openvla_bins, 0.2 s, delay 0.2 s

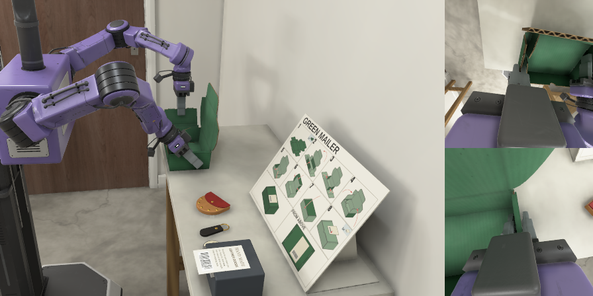R -85 48 1426, 65 66 39, 21 34 -92, 18. L -155 -137 1586, -5 92 39, 22 39 -89, 2. Base. Camera 1606, 6 -89 -46

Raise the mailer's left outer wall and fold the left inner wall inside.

128 128 128 128 128 128 42 126 121 132 125 128 128 101 128 128 128
